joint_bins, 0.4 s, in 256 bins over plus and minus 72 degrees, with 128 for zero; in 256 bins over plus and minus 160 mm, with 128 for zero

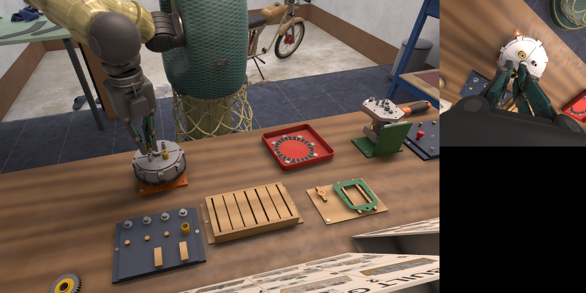R joints 143 44 38 97 -56 -78 16, 744 -344 133, -1 1 -100, -27 96 1, 12. Torso joints 457. Base. Camera 1267 -307 529, -73 19 -65, 29 96 -4

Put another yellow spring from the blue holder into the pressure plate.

127 128 126 130 127 131 129 18 128 128 128 128
